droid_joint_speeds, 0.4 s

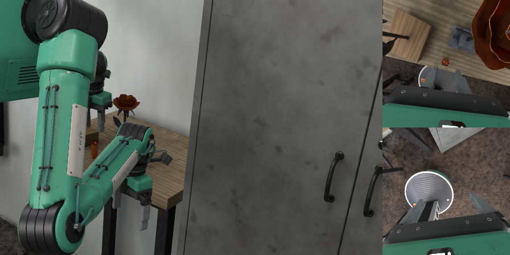R joints -26 29 -18 135 17 -99 33, 248 -246 54, 0 0 -100, 0 -100 0, 110. L joints 79 39 -120 127 -128 71 -59, 384 162 115, 11 5 -99, 37 -93 0, 42. Torso joints 787. Camera -494 -1278 819, 62 69 -38, 77 -63 10

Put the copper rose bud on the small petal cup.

[0.00, 0.00, 0.00, 0.00, 0.00, 0.00, 0.00, 0.00, -0.17, -0.03, -0.03, -0.15, -0.19, -0.06, 0.15, 0.61, 0.000]
